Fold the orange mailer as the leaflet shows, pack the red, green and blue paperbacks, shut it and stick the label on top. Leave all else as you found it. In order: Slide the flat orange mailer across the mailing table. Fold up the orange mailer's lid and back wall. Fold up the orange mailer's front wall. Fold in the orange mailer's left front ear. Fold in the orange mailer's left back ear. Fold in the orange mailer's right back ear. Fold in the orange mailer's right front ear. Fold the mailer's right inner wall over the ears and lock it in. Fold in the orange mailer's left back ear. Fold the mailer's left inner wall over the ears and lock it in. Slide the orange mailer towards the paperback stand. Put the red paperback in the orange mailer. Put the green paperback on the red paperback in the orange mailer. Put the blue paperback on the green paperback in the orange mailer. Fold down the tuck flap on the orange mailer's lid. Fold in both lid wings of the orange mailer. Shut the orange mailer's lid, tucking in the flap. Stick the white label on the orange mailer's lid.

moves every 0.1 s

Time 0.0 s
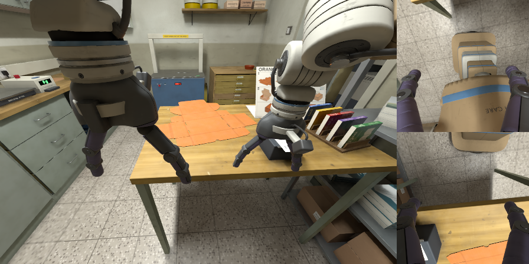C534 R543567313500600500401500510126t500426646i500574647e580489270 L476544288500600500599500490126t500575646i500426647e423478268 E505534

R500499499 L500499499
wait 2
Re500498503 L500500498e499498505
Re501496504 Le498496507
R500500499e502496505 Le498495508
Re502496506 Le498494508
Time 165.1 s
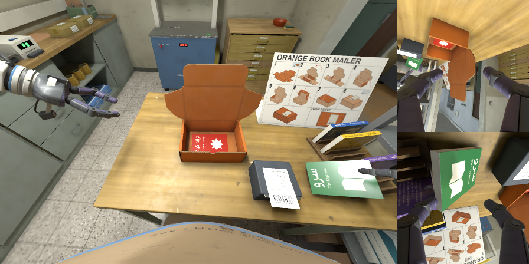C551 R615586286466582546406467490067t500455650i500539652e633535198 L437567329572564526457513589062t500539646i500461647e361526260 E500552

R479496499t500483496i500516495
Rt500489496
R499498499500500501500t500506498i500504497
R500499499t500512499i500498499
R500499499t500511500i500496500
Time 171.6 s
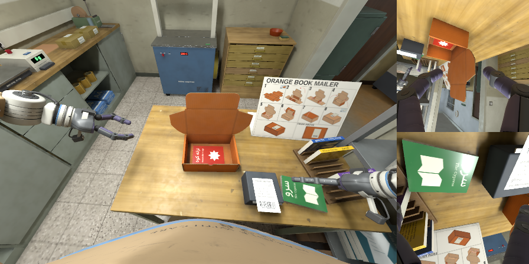C551 R600619289478593529403475508126t500401630i500596635e641538222 L437593330572564526457513589062t500539646i500461647e361534262 E500552

R499508496486505493500t500494494
R500507495485505493500
R501506495485506493500
R502507495485506493500i500500499
R502507494485505493500t500501500
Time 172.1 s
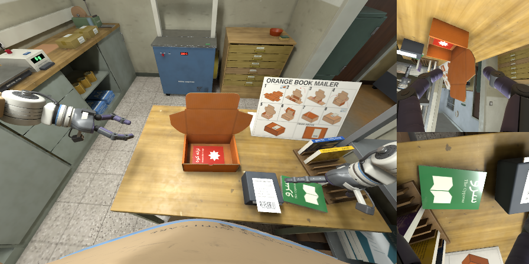C551 R601624286492600504403492522126t500398626i500602630e641539245 L437593330572564526457513589062t500539646i500461647e361533262 E500552

R502507495485505493500
R502507495485505493500e488499541
R502506495487505494500e488495535
R501503497492503496500
hold
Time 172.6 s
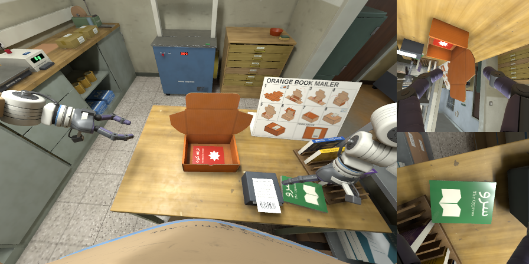C551 R602627283501599483405506530126t500399626i500602629e636538262 L437593329572564526457513589062t500539646i500461647e361533262 E500552

R500499498
R500499498500500500500
hold
R500501499t500505505i500493504
R501509500i500489507
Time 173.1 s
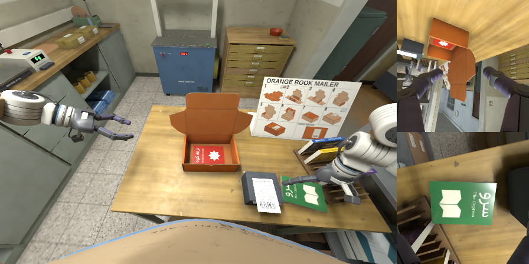C551 R602628283501598483405507530126t500401629i500598631e636539263 L437593329572564526457513589062t500539646i500461647e361534262 E500552

R502517500t500505504i500494503e498503504
R503521501t500506505i500495503e497504506
R502521501501499501500t500506504i500494504e497505506
R502522500t500504503i500498501
R502521500t500504502i500492504
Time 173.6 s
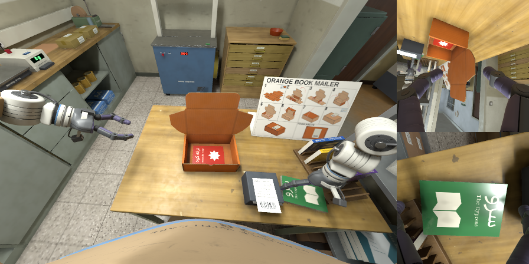C551 R603640284501599483404506529126t500409635i500590636e635541266 L437593329572564526457513589062t500539646i500461647e361533262 E500552

R502517500t500502502i500499501
R501514500t500505503i500489506
R501512499t500511506i500478509
R501511499t500498499i500501499
R500506499501500500500t500496499i500508496
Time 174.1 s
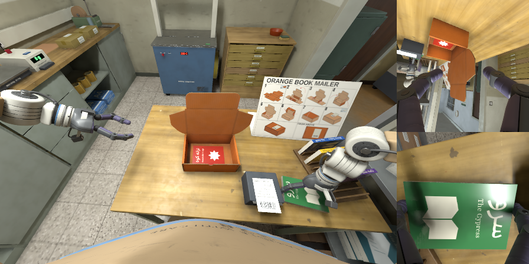C551 R604648284501599483404506529126t500413637i500581641e634545267 L437593329572564526457513589062t500539646i500461647e361533262 E500552

R500502499t500495498i500512494
Rt500499499
R500499499t500507505i500497503
Rt500507505
Rt500505504i500494505
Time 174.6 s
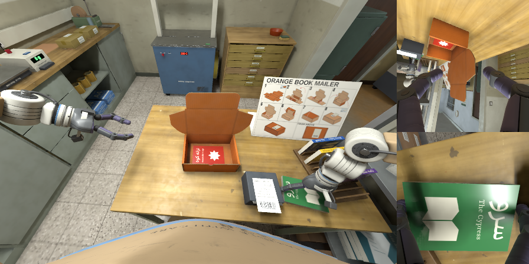C551 R604648284501599483404506529126t500413639i500587639e634545267 L437593329572564526457513589062t500539646i500461647e361533262 E500552

Rt500500499i500493504
Rt500500499i500491505
Ri500491505
hold
Ri500491505
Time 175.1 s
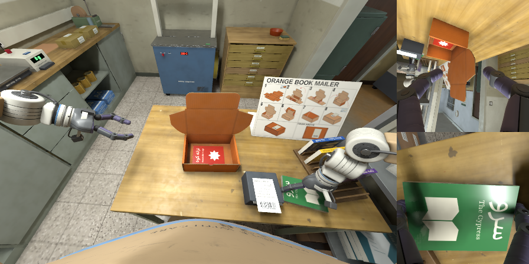C551 R603648284500599484404505529126t500413638i500583642e634545267 L437593329572564526457513589062t500539646i500461647e361533262 E500552

Rt500507504i500484506
Rt500515507i500471509
Rt500522509i500459510
Ri500460509
Rt500521508i500460509
hold
Ri500460509
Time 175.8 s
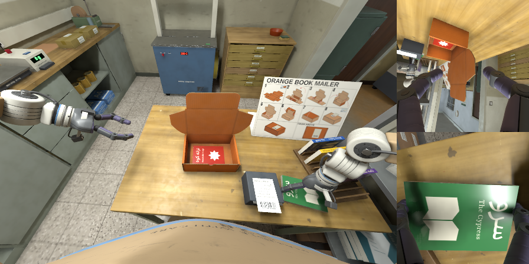C551 R603648284500599484404504529126t500417640i500580643e634545267 L437593329572564526457513589062t500539646i500461647e361533262 E500552

hold
hold
R501480499
R501459499
R501450498
R500448498e504475493 Le502500502
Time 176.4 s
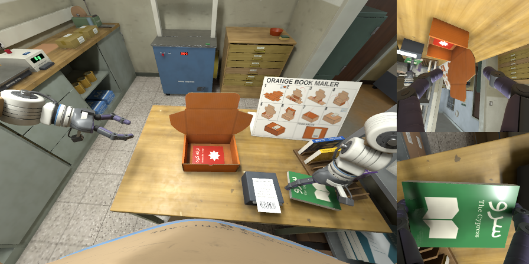C551 R604632284500599484404505529126t500416640i500579643e636540263 L437593329572564526457513589062t500539646i500461647e361534262 E500552

R500448499e501470495
R500453500e501472496
R500470499e500484498
Re498493502
hold
